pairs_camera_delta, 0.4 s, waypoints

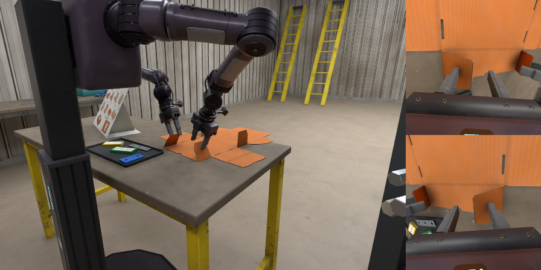R -19 31 1025, -26 79 56, 62 58 -53, 56. L -127 -2 1140, 30 95 -5, 60 -23 -76, 56. Base. Camera 1181, -2 -96 -28

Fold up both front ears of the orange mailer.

R: position x=-12 y=+21 z=+21 rotation rx=+0.2 ry=+0.0 rz=+0.0 | L: position x=+13 y=+29 z=-6 rotation rx=+0.0 ry=+0.0 rz=-0.1
